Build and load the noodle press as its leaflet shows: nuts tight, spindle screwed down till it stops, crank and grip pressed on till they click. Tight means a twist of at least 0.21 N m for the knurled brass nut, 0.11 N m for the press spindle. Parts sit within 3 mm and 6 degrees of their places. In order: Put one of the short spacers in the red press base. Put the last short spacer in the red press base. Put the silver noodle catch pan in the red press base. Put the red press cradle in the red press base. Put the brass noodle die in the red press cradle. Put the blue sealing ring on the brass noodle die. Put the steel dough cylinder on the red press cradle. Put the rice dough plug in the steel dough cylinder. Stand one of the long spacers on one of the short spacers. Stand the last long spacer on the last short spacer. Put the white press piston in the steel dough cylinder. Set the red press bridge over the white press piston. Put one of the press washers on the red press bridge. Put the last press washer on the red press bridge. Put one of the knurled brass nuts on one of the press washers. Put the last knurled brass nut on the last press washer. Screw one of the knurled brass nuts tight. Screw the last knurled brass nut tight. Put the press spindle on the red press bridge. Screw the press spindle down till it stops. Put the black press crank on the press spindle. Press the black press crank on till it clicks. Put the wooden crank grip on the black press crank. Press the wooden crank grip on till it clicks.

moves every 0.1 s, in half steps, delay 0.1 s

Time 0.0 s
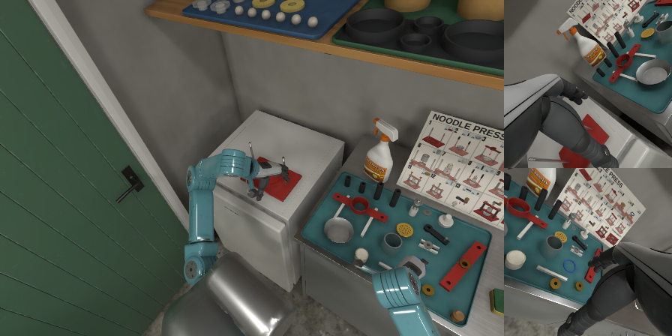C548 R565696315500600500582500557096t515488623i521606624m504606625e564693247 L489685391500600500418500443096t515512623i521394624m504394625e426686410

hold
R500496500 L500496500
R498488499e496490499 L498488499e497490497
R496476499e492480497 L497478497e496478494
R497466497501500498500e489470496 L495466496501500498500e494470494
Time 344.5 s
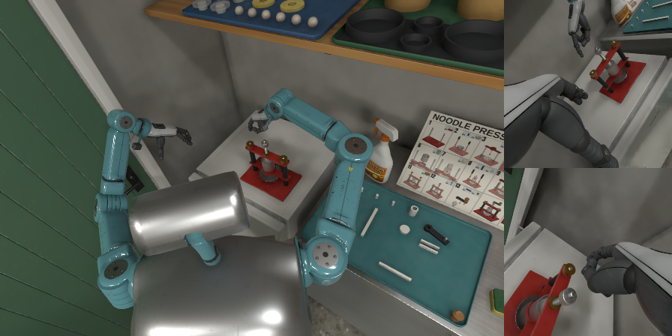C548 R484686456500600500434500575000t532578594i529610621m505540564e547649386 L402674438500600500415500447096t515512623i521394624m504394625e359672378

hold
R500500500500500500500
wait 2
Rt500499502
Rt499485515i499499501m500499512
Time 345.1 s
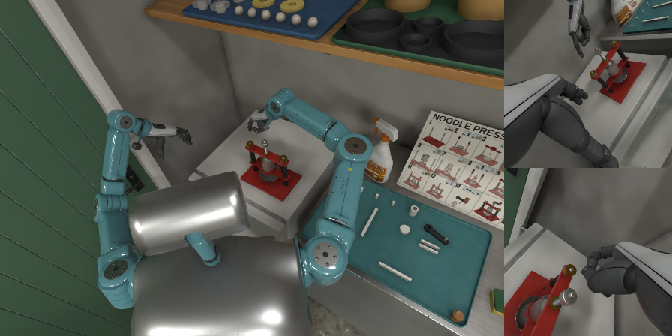C548 R484686456500600500433500575000t532577596i529610621m505540565e547649386 L402674438500600500415500447096t515512623i521394624m504394625e359672378

Rt494456530i497497502m500511540
Rt489429528i496496503m500541556
Rt487431515i496497502m501564545
Rt488450500m501556521
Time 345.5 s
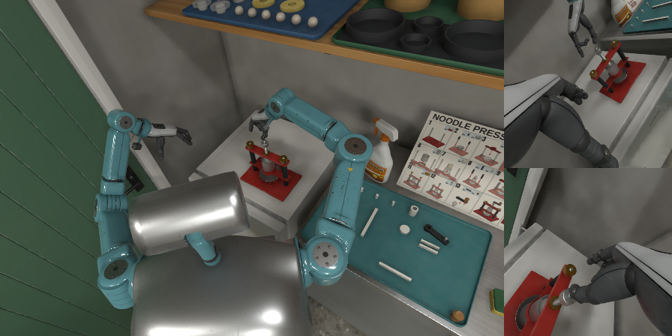C548 R484686456500600500433500575062t523514628i525607624m505575622e547649386 L402674438500600500415500447096t515512623i521394624m504394625e359672378

Rt492474495m501528502
Rm501511499
hold
hold
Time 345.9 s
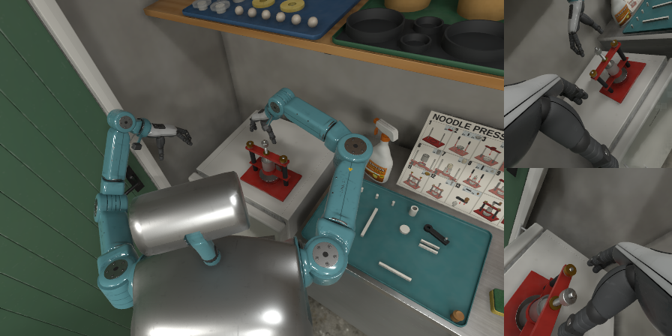C548 R484686456500600500433500575096t515488623i524606624m507606625e547649386 L402674438500600500415500447096t515512623i521394624m504394625e359672378

Rt500499500
Rt500502501i500499500m500499500
R500502500t500513502i500494501m500493500
R500506500t500517501i500489501m500488500
R500508500i500486500m500487500
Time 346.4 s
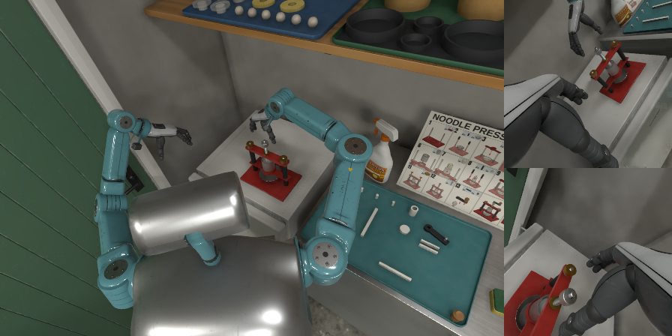C548 R484687457500600500433500575085t515499625i524599625m507599625e547649386 L402674438500600500415500447096t515512623i521394624m504394625e359672378

R500510500t500510500i500488500m500487500
R500512500t500512500i500488500m500488500
R500512500t500515500i500487500m500488500
R500512500i500488500m500488500
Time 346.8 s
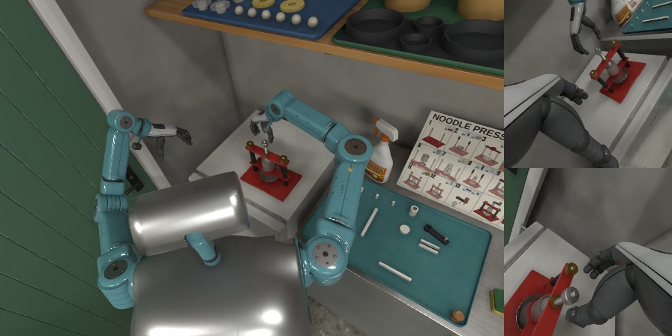C548 R484689457500600500433500575054t515514624i524583625m507583625e547650386 L402674438500600500415500447096t515512623i521394624m504394625e359672378

R500510500t500503500i500495500m500490500
R500510500t500502500i500495500m500495500
R500510500i500498500m500499500
R500512500t501514497i500492499m500495498
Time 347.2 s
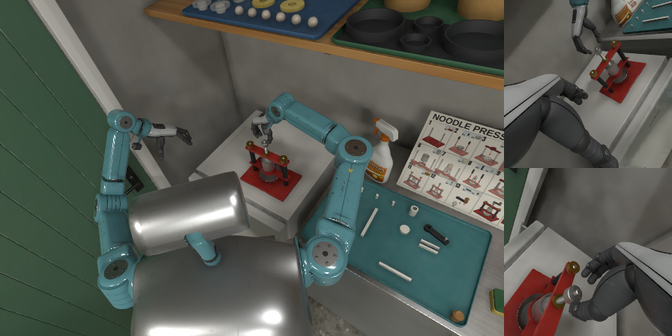C548 R484691457500600500433500575040t515519624i523575625m507575625e547652386 L402674438500600500415500447096t515512623i521394624m504394625e359672378

R500512500t500501500i500499500m500499500
R500512500t501511498i500494499m500493499
R500512500t500494501i500502500m500501501
R500512500t500495501
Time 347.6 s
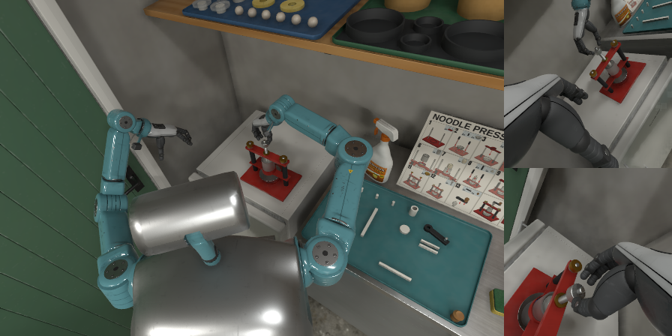C548 R484693457500600500433500575027t516527623i524570625m507570624e548653386 L402674438500600500415500447096t515512623i521394624m504394625e359672378

R500510500i500503501
R500510500
R500510500
R500510500
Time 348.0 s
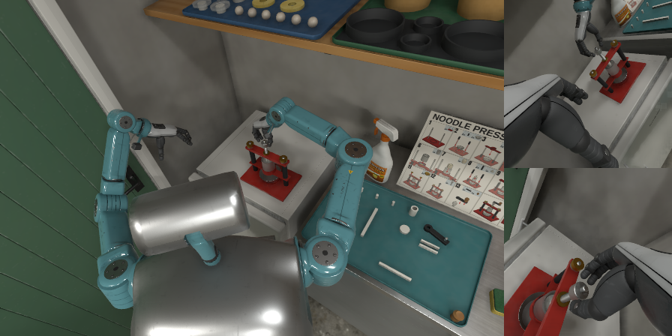C548 R484696457500600500433500575037t515521624i524573626m507573625e548654386 L402674438500600500415500447096t515512623i521394624m504394625e359672378

R500510500
R500508500
hold
hold
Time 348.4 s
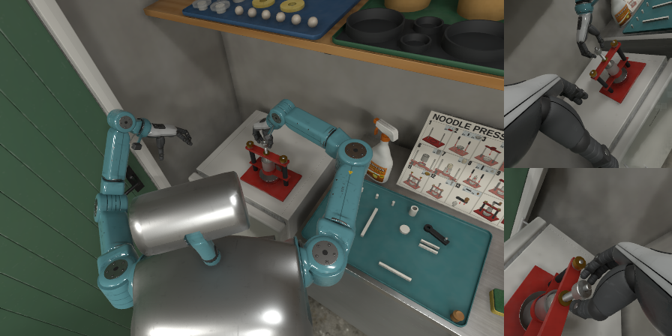C548 R484697457500600500433500575037t515520624i524573626m507573625e548655386 L402674438500600500415500447096t515512623i521394624m504394625e359672378

Rt500502500i500499500
Rt500506500i500495500m500496500
Rt500506500i500495500
Rt500505500i500494500m500495500
Rt500504500i500494500m500495500
Rt500504500i500494500m500496500
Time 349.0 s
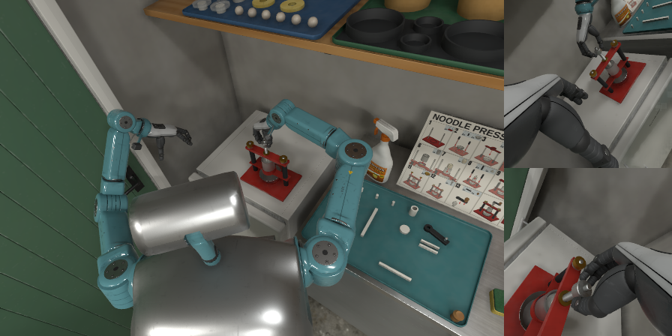C548 R484697457500600500433500575026t515526625i524567626m507568625e548655386 L402674438500600500415500447096t515512623i521394624m504394625e359672378

Rt500499500i500494500m500495500
Ri500499499m500495500
Rt500509498i499495498m500497499
Rt502524493i498489496m499493496
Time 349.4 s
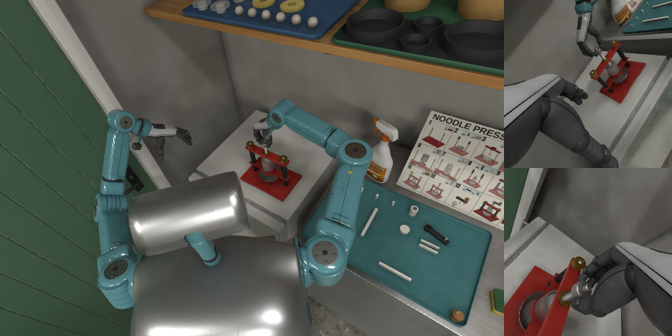C548 R484697457500600500433500575023t515525625i524564626m507564626e548655386 L402674438500600500415500447096t515512623i521394624m504394625e359672378

Rt503534487i498484495m499488494
R500500500502510501500t503527491i498486496m499490496
R500500500502524501500t503525491m500490496
R499500502500536500500
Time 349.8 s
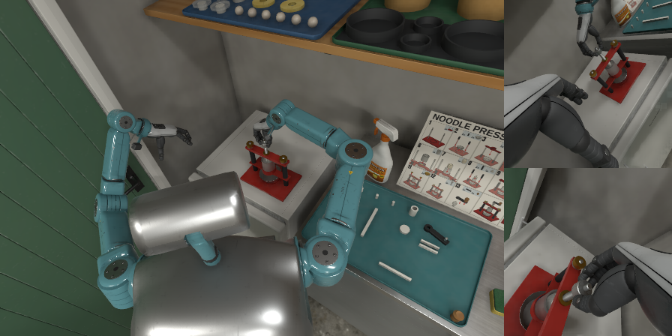C548 R484697456500600500437500578019t514529624i524563626m506564625e549654385 L403674438500600500415500447096t515512623i521394624m504394625e359672378

R501500503500540500500e498480499
R501500503500538500500t506527490i497486495m499489495
R501500503500538500500t507530488i497484494m499487494
R501500503500540500500t508534485i497483493m499485493
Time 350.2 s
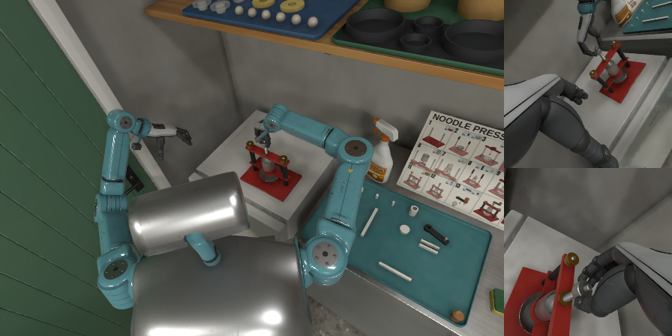C548 R484697456500600500460500592019t512529624i524563625m506564625e548651385 L402674437500600500415500447096t515512623i521394624m504394625e359672378

R501498503500540500500t509535485i497482493
R501498503500540500500t510535485
R502498501501540498500t511535485m499484493
R504498501501534498500
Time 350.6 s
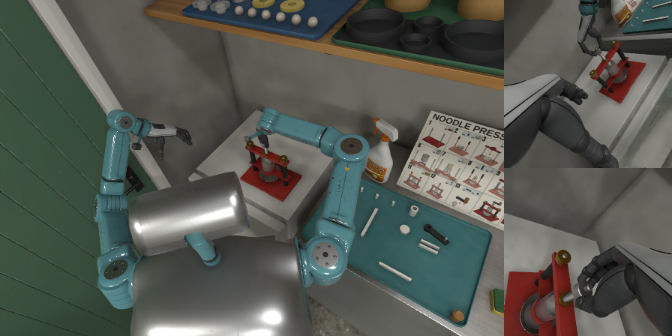C548 R483697456499600500487500599018t510529624i525561625m506564625e544649387 L402674438500600500415500447096t515512623i521394624m504394625e359672378

R504498501500524500500t513535485
R504498501500516500500e488492504
R502500501500498500500t515535484
hold
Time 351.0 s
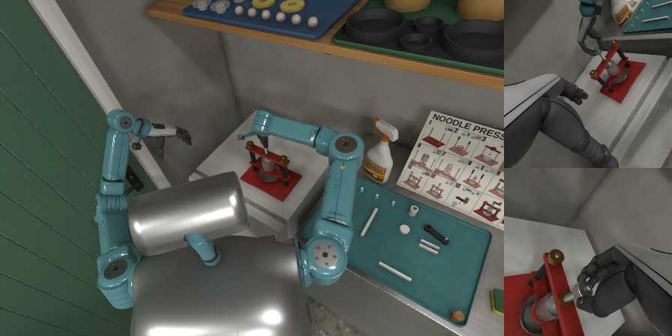C548 R483697456500600501501499600017t509530624i525561625m506564625e543649387 L402674438500600500415500447096t515512623i521394624m504394625e359672378

hold
R500500500t516535484i495482493
hold
Rt514530488i496484494m500486494
Rt507513497i499493498m500494498
Rt500499500i501500500m500501500
Ri500501500
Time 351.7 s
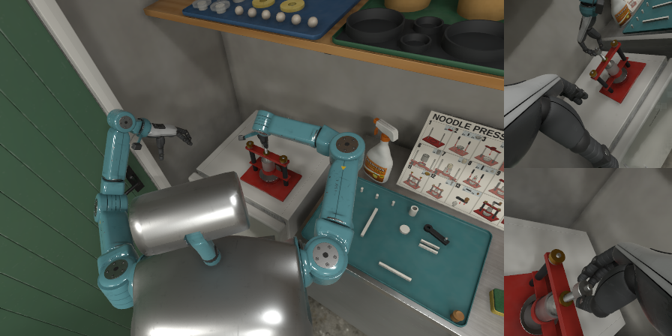C548 R484697456499600501498499600019t509529624i525562625m506564625e543649387 L402674438500600500415500447096t515512623i521394624m504394625e359672378

Rt500499500i500502500m500501500
Rt501499500i500502500m500502500
Rt501496500i500505500m500504500
R500500500t504491500i500510500m500510500
Rt505493500i499508500m500507500
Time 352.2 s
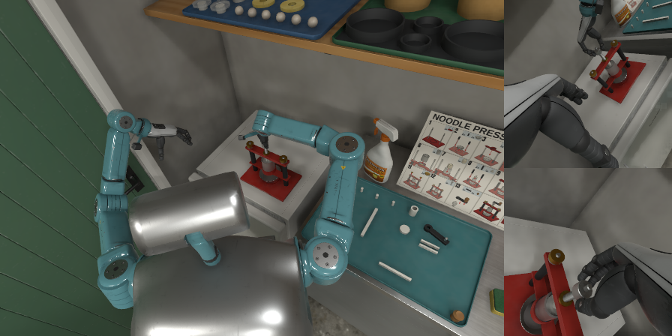C548 R484697456500600501498499600027t509525624i526567626m506569625e543649387 L402674438500600500415500447096t515512623i521394624m504394625e359672378

Rt504496500i498505500m500503500
hold
R500494500t501500500i499500500
R500484500
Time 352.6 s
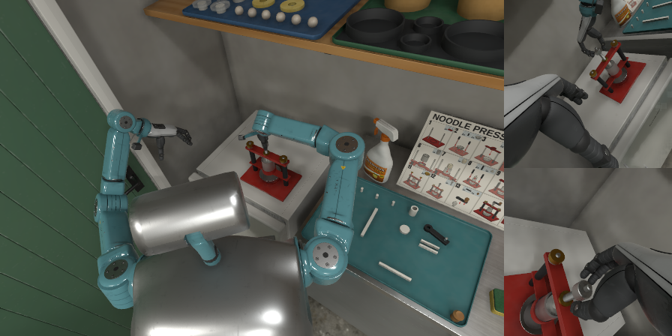C548 R484697456500600501498499600039t514520624i524574626m506574625e543649387 L402674438500600500415500447096t515512623i521394624m504394625e359672378

R500466500t501501500
R503450499
R523448487500506500500
R551456473500512500500m501500500
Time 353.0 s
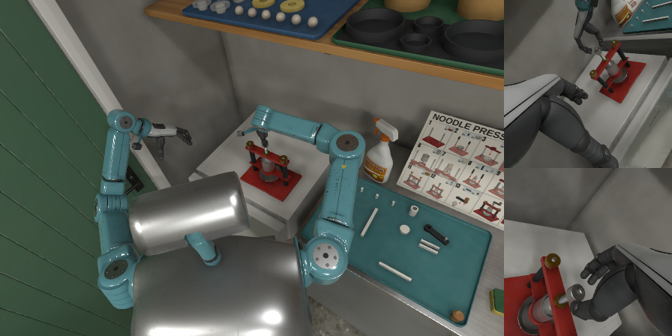C548 R484689456500600501498499600038t515520624i524573626m506574625e544645386 L402674438500600500415500447096t515512623i521394624m504394625e359672378

R577478459500516500500
R595500450500518500500
R603512446498520499500
R603514444498522499500e581508443
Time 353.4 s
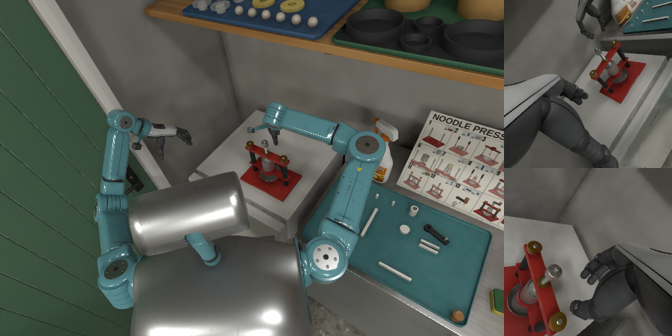C548 R501686447500600501510499599038t515520624i524573626m507573625e560645377 L403674438500600500415500447096t515512623i521394624m504394625e359672378

R602516444498522499500e573506436
R602516444498520499500
R603516444498520499500
R601514446498520499500
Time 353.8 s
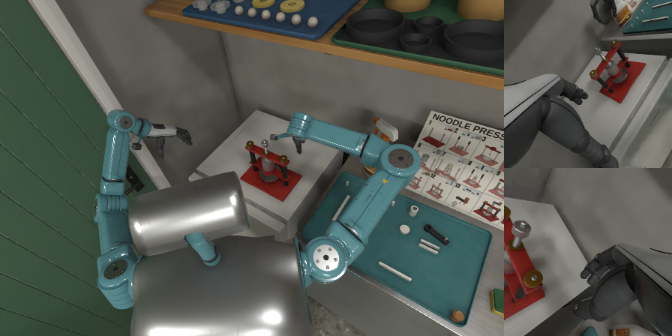C548 R522689435500600501525499597038t515520624i524573626m507573625e575648363 L402674438500600500415500447096t515512623i521394624m504394625e359672378

R600516443498522499500
R598516441498522499500
R599516439498520499500
R598516436498520499500
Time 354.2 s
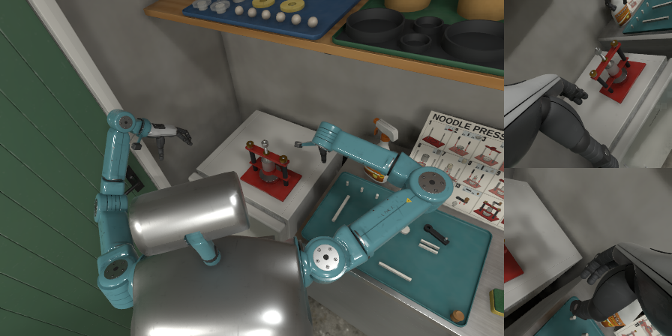C548 R543692423500600501540500592038t515520624i524573626m507573625e586653345 L402674438500600500415500447096t515512623i521394624m504394625e359672378

R596514435500520500500
R594514435500520500500
R593514432498520499500
R592514430498520499500
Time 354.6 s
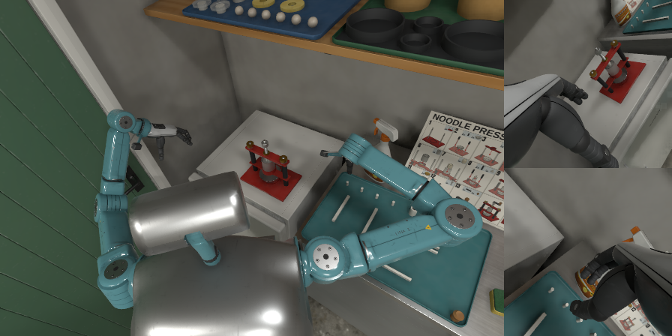C548 R564695410500600501553500585038t515520624i524573626m507573625e591658325 L402674438500600500415500447096t515512623i521394624m504394625e359672378

R592516430498520499500e501530405 Le500500500
R590516427500520500500
R588514427500520500500
R589514425498520499500
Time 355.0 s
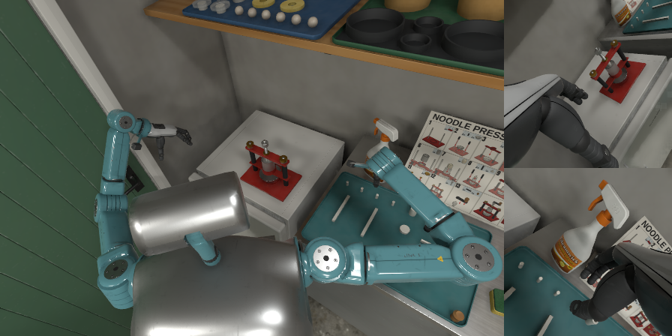C548 R583699395499600501564500577038t515520624i524573626m507573625e590664304 L403674438500600500415500447096t515512623i521394624m504394625e359672378

R587514424498520499500
R587514424501520498500e474522428
R587514424501520498500e472526433
R587516424500520500500
